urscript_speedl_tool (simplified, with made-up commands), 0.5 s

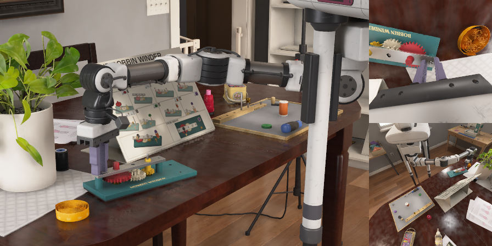R -213 513 1410, -3 100 0, -47 -1 -88, 20. Base. Camera 583, 0 27 96, 100 1 0

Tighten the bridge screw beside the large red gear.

speedl(in_tool([0.000, -0.004, -0.009, 0.00, 0.00, -0.26]), a=5)
rq_move(255)
set_base([0.000, 0.000, 0.000])
